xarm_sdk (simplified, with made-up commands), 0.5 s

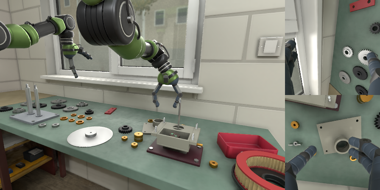R 528 -258 135, -6 0 -100, -26 97 2, 59, tips 0 -39 146, 12 37 146, -12 38 146. L 563 261 287, 69 1 -72, -72 1 -69, 126, tips 0 75 145, 12 -74 147, -12 -74 147. Base. Camera -121 -441 315, 89 41 -21, 42 -91 2
right.set_servo_cartesian([528.3, -258.0, 134.9, 178.9, -3.3, -165.0])
right.set_gripper_position(401)
right.move_thumb(0.0, -39.0, 145.6)
right.move_index(11.5, 37.4, 146.5)
right.move_middle(-11.5, 37.7, 146.3)
left.set_servo_cartesian([563.0, 260.8, 287.4, -136.4, 1.1, -90.0])
left.set_gripper_position(850)
left.move_thumb(0.0, 75.2, 145.4)
left.move_index(11.5, -74.1, 146.5)
left.move_middle(-11.5, -74.1, 146.5)
base.move(0.0, 0.0, 0.0)

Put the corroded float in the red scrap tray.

right.set_servo_cartesian([418.8, -326.5, 136.5, 179.9, -0.8, -176.5])
right.set_gripper_position(403)
right.move_thumb(0.0, -39.0, 145.7)
left.set_servo_cartesian([562.7, 260.4, 287.7, -136.4, 1.1, -90.0])
base.move(-0.2, -0.1, 0.0)
